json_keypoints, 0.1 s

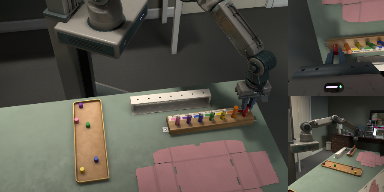R 722 -185 87, 1 1 -100, -86 -50 -1, 15. Base. Camera 659 -1085 1091, -24 61 -76, 93 37 0
{"arm": {"points": [720.3, -185.3, 207.4, 736.8, -175.9, 87.6, 706.7, -193.5, 87.1]}, "base": [0.0, 0.0, 0.000]}

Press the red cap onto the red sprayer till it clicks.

{"arm": {"points": [719.0, -184.4, 188.8, 728.3, -178.7, 68.9, 711.0, -188.7, 68.8]}}
